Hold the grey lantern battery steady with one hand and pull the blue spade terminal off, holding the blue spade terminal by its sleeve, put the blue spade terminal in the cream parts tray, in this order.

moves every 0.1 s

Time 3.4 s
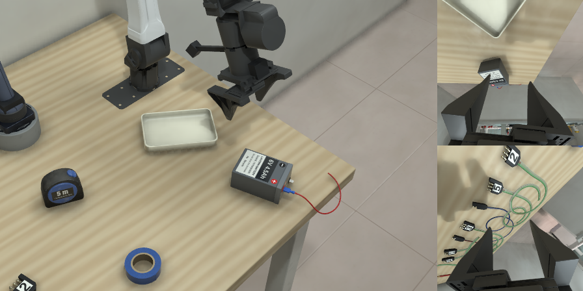C546 R423698363535589471593470520075 L528700471526592472575499567075

hold
R505499501499501499500 L499500498499499503500
R513497503496504498500 L498501495497497507494
R528496510495502497500 L498501492495495511500
R546495520494498496500 L501501489494493514493
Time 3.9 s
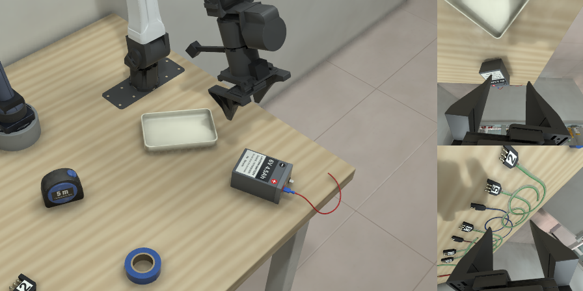C546 R426698365535589471593470521075 L527700470524593472574502567069

R558495531495493496500 L506499487493491516500
R563494539495490495500 L509498484492490517494
R565494544495489495500 L512498483492489518500
R566492546495489495500 L513499483492488519493
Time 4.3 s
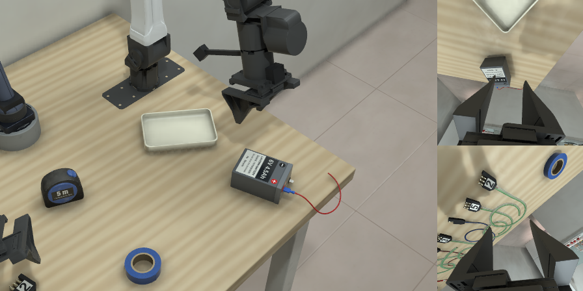C546 R442698378541587474588469535075 L531700467514594468567515573056

R566491546494489494500 L513499483492488519500
R565492546494489494500 L514498484492488519494
R564493546494489494500 L513497484492488519500
R563494547494488495500 L514497484492488519494
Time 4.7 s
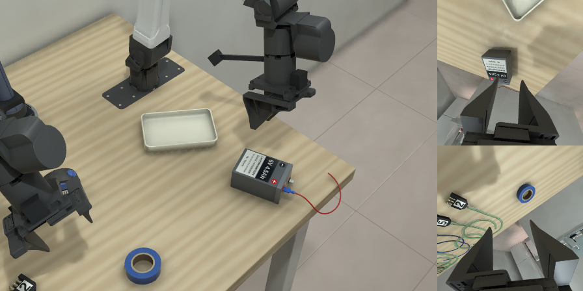C546 R457697393547585478581468549075 L536701463505593463557527577043

R563494547494488495500 L514497483493488520500
R563495547494488495500 L514498483493489520497
R561496547493487495500 L514500483494489520500
R559498547492485496500 L513501484494489520500
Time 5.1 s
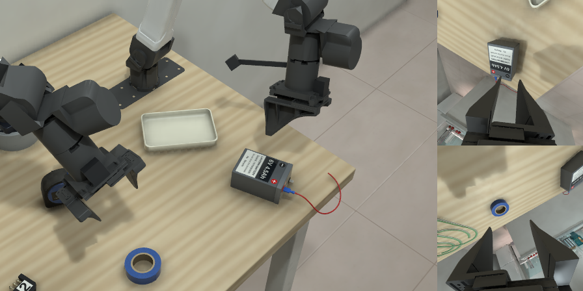C546 R477696410553583483570468564075 L543700458494590457542541581034

R555501547491484498500 L513503484495489520500
R550505547490483501500 L514504484495489519497
R547508547490483502500 L515506485496490519500
R546511546490484502500 L515507485496490519500
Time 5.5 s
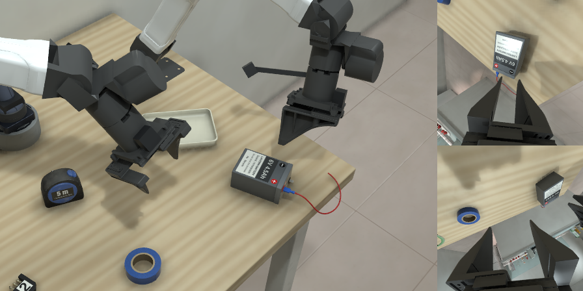C546 R491695424558580486559470575075 L547702454486587453530549582031

R545516545490486501500 L516508486496490518500
R544521544491487500500 L516510487497491517500
R541525541491488500500 L515510489497492516500
R539528538492490500500 L514510490498493513500
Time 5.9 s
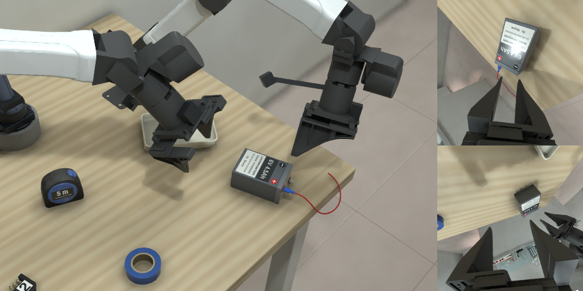C546 R508698441563577490546474585075 L554705450478583449516555582031

R533526531493492500500 L512509492498494510500
R526523522495494500500 L508507494
R516518512 L505504496498497506500
R507512504496498501500
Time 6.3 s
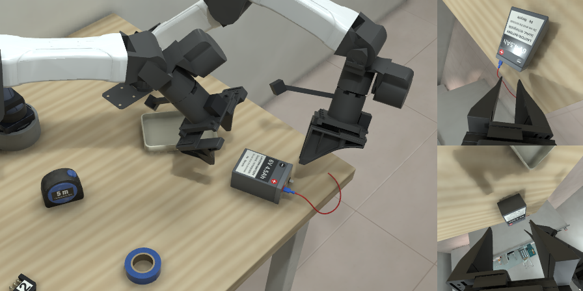C546 R518704450565575493539475589075 L557707448475581447510557582031

L502502499499498504500
R500507498
hold
R507506498498500499500
R517504496498502495500
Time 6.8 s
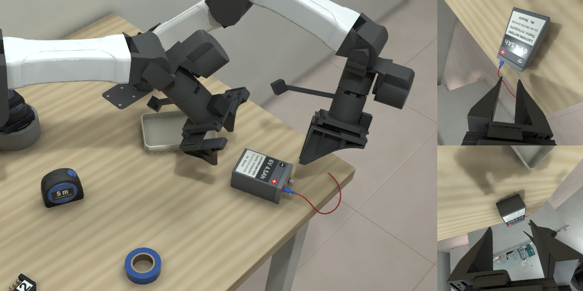C546 R518704451565575492538476589075 L557707448474580447509557582031

R526506494497503492500
R533511491497504492500
R533515490497504493500
R529516489
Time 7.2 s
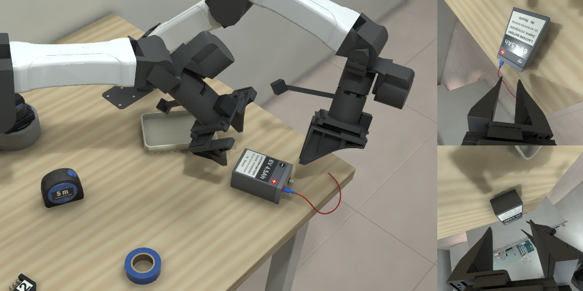C546 R524705450569571490539474588075 L557707448474580447509557582031

R521515489497503497500
hold
R508507493
hold
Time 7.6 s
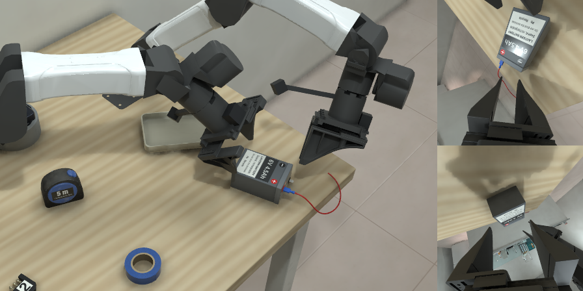C546 R528707448570570488541475588075 L557707448474580447509557582031

hold
R505506499499501498500
R503508504500503497500
R501517506498504499500
R497530504494505502500
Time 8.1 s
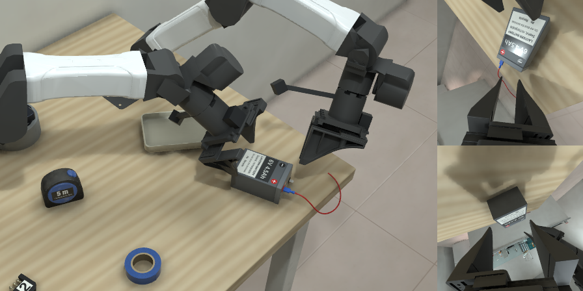C546 R528709449570570487541475588075 L557707448474580447509557582031

R495533501489503506500
R492539499484501509500
R495542498481499509500
R499537497480498507500
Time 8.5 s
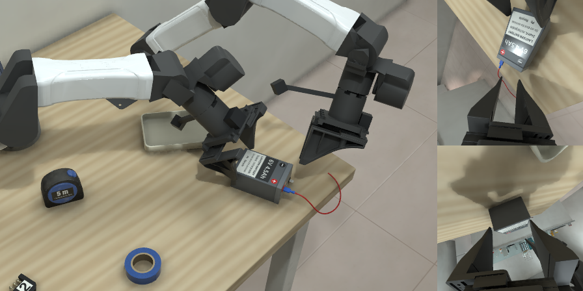C546 R529714451570569479543484589075 L557707448474580447509557582031

R503528498482498503500
R504528499485498502500
R502521499489499501500 L502503499
hold
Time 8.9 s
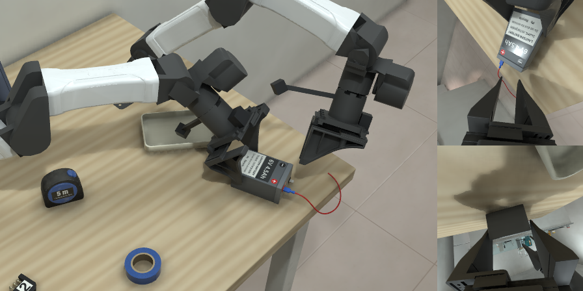C546 R531719451570566473541493591075 L557707448474580447509557582031

hold
hold
hold
hold
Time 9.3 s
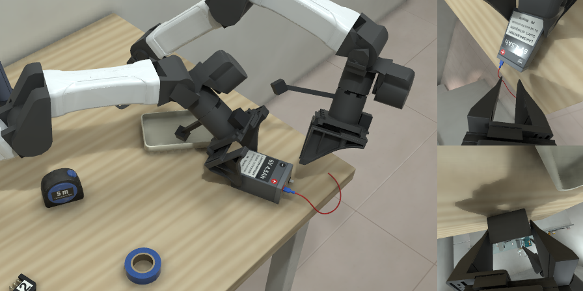C546 R531720451570566472541495591075 L557707448474580447509557582031

hold
R499507499498500501460
R499507499498500501460
R499507499498500501460
R499507499498500501490
R499508499498499501490
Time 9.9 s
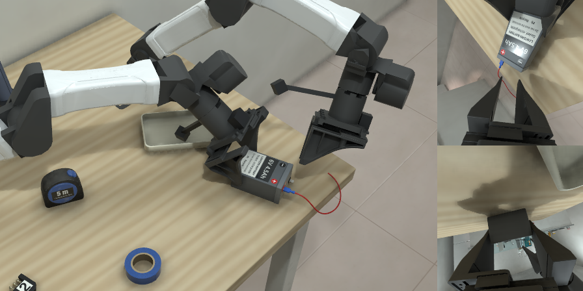C546 R531719451570566472541495591071 L557707448474580447509557582031

R499508499498499501490
R499508499
hold
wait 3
R508494500501494497500 L501502499499498504500
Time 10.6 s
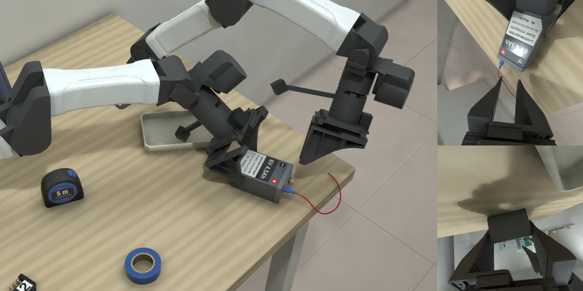C546 R531719451570565471542495591071 L557707448474580447509557582031

R516483499504489493500 L500502499
R515482498504484494500 L498501498499498506500
R511485497503481495500 L497502496498498507500
R509486496503481495500 L497504492498499508500
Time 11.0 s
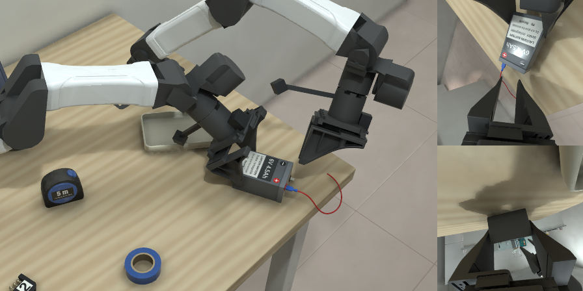C546 R532719450573564478533495594071 L556707447473580446507558581031

R506486497503481495500 L498507488497500509500
R504486496503483496500 L498509486497500508500
R503486495502485496500 L498510485497500507500
R501487494502488497500 L496509488498500506500
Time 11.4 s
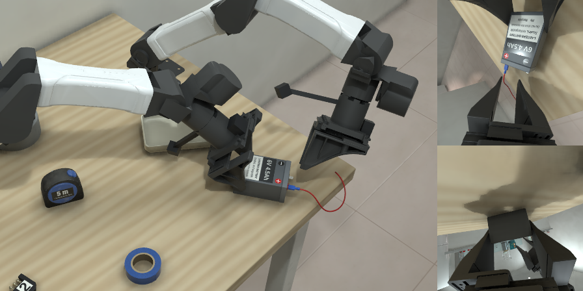C546 R531719448575565487521495598071 L557708445469577445505559580031

R500489494 L497506488498501505500
hold
hold
R502489498502498498500
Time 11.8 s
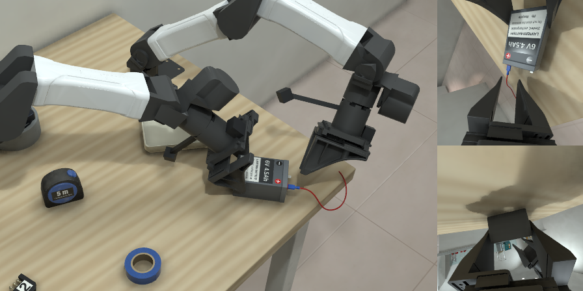C546 R530719447576565493514495599071 L557709443467576444504561579031

hold
hold
L497512489497500502500
L496521483496500502500
L492529479496501504500
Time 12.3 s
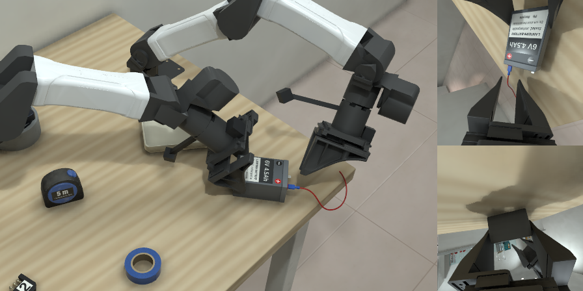C546 R530720447576565493513495599071 L556710442468575443504562579031

L486534478497501506500
L484531481498502507500
L484527486499501508500
L488520491
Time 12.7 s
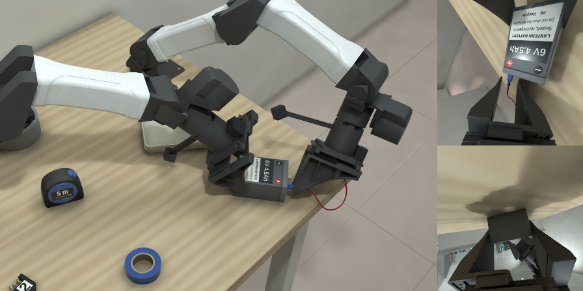C546 R530720447576565493513495599071 L553716438464573442504563578031

hold
hold
hold
L496507497500500503469
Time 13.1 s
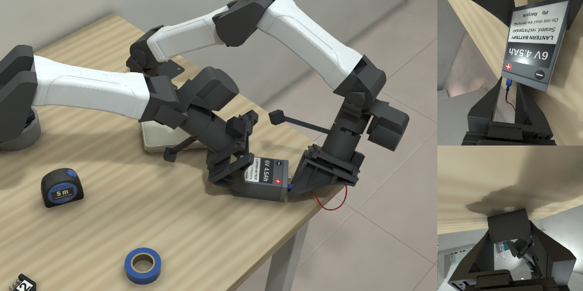C546 R530720447576565493513495599071 L552718437462573442503563578031

hold
hold
L496509499
R501491498502499499500 L498508499501499502500
R493502500501499503500 L510506500501495497500
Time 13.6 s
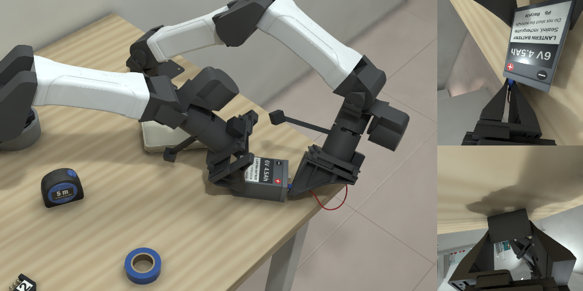C546 R530720447576565493513495599071 L552718436462572441502564577009

R483516502500498508500 L523503502500490492500
R473531504499497513500 L536500503499484487500
R463545506498496519500 L547497504498481480500
R454559506497495524500 L559494504496478475500
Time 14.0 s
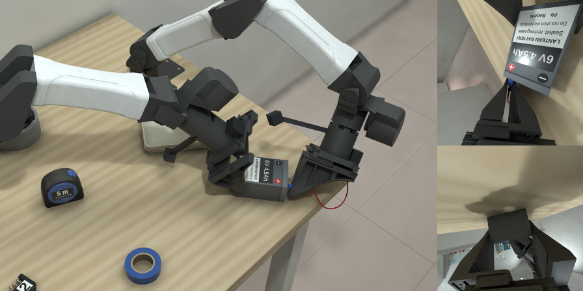C546 R530720448576565494512496599071 L553718437467571439496564577008

R447570505496495529500 L569492504495478472500
R446572505 L568494504496487471500
R445572504 L566497504498498471500
R445571504496496529500 L562500503498508470500
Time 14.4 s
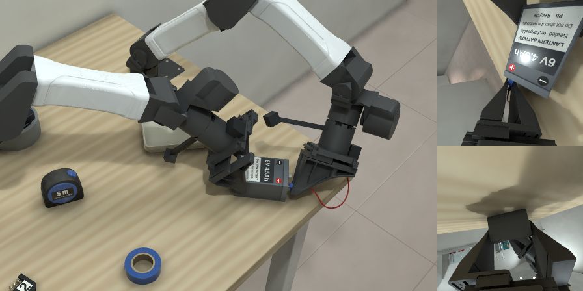C546 R530720448576564495511496599071 L555718438473573437493564577008

L559502503498516470500
L554505502496521471500
L549506502495522472500
L550504503494511473500
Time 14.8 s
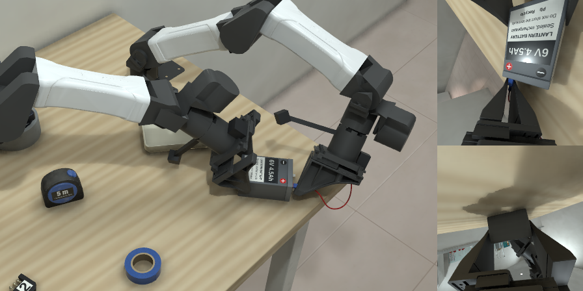C546 R532720448578563495511494599071 L556718437464574443507563577008

R438571504 L551501504494497473500
L554499505494484474500
L557497505494475476500
L559494504495469478500
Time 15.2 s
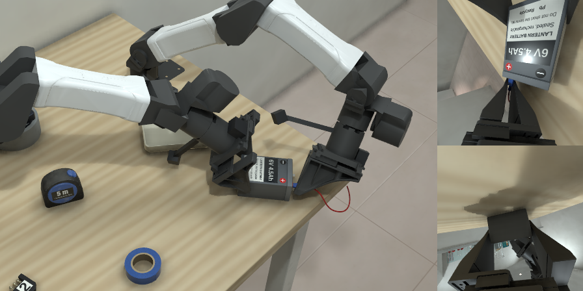C546 R532720448578563495510496599071 L556718438469573439506565576008

L560492503495468480500
L558495502496479479500
L556498502498493478500
L553501501499505477500
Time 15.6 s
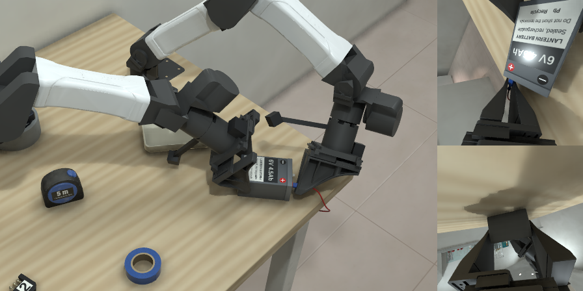C546 R532720448578563495510496599071 L556718438475573436496565576008

L550503501500514476500
L549506501498521474500
L547507502496522473500
R438571504495496533500 L548505504495511473500
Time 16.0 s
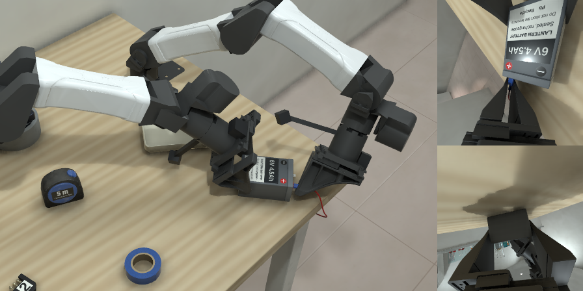C546 R532720448578562495511494599071 L556718437463573443510564576008

L550502505495496474500
L553499506495483475500
L555497505495475477500
L558494504495469479500
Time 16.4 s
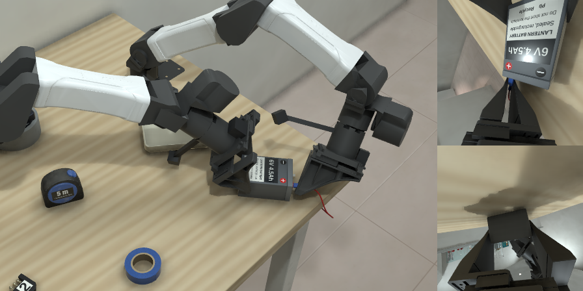C546 R532720448578563495510496599071 L556718438468573440508566575008

L558492503496468481500
L556494503497479480500
L552497502499493479500
L548500501500505478500
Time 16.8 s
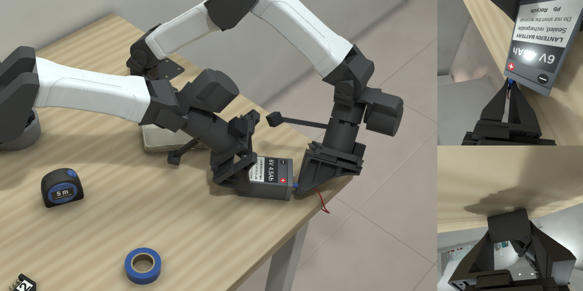C546 R532720448578563495509496599071 L557718438476573436496565576008

L545503501500514478500
L542505501499521478500
L540507501497523477500
L539508502495519477500
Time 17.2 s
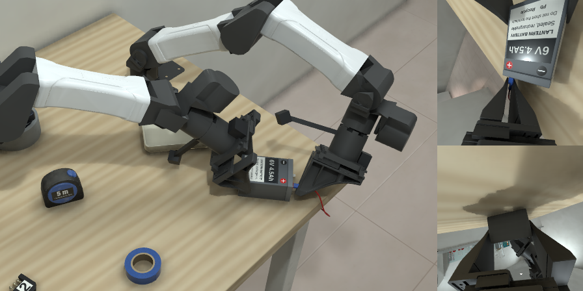C546 R532720448578563495511495599071 L556718437464574443507563577008

L539507504494513476500
hold
hold
R500500500500500500500 L500500500500499500500
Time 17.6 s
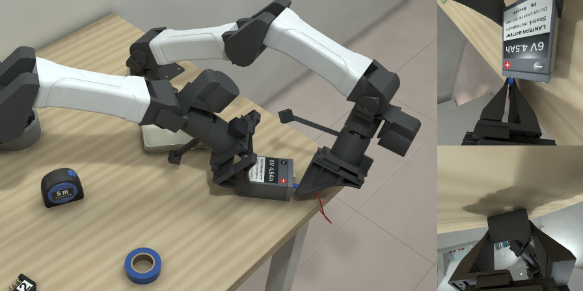C546 R532720448578562495511495599071 L556718437460573445517565574008

L500500500501499501500
hold
hold
hold
